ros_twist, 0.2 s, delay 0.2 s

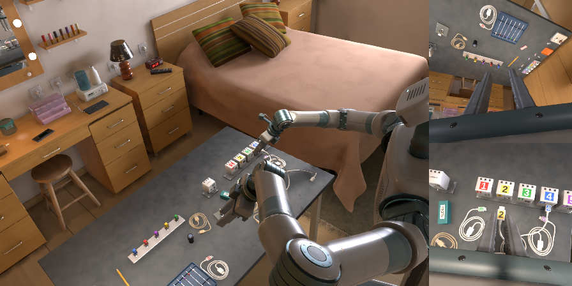R 656 -382 172, 50 -7 -86, -33 -94 -11, 15. L 580 251 430, 57 1 -82, -13 99 -8, 36. Camera 258 897 1292, 35 -71 -62, -93 -36 -11

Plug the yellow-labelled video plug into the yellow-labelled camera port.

right_twist: {linear: {x: 0.044, y: -0.016, z: -0.134}, angular: {x: -0.14, y: 0.03, z: -0.07}}
right_gripper: {position: 0.000}
left_twist: {linear: {x: 0.000, y: 0.000, z: 0.000}, angular: {x: 0.00, y: 0.00, z: 0.00}}
left_gripper: {position: 0.036}
